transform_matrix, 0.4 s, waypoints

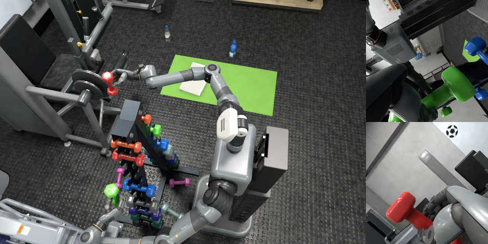R 743 -258 1178, 42 91 -2, 91 -42 8, 20, tips 16 27 123, 25 63 124, 6 63 125, -14 64 121. L 574 269 963, 34 -92 -19, 94 35 -2, 22, tips 17 -25 124, 25 -64 124, 6 -64 123, -14 -64 120. Base. Camera 129 503 2234, 15 -49 -86, -97 -22 -4
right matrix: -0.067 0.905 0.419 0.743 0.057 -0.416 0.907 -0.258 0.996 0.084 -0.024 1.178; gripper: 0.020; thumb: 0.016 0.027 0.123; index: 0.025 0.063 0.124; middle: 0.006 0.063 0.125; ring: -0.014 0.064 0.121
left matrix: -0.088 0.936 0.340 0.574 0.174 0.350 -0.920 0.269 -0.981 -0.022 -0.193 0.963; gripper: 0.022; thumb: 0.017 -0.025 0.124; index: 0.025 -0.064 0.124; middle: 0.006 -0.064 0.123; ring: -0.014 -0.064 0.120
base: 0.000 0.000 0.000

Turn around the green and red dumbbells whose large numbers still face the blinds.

right matrix: 0.206 0.881 0.426 0.736 -0.008 -0.433 0.901 -0.256 0.979 -0.189 -0.082 1.170; gripper: 0.005; thumb: 0.021 0.057 0.112; index: 0.024 0.050 0.120; middle: 0.006 0.056 0.122; ring: -0.014 0.061 0.120
left matrix: 0.198 0.928 0.315 0.580 0.241 0.265 -0.934 0.271 -0.950 0.261 -0.171 0.985; gripper: 0.007; thumb: 0.015 -0.055 0.113; index: 0.024 -0.047 0.118; middle: 0.006 -0.058 0.122; ring: -0.014 -0.062 0.120
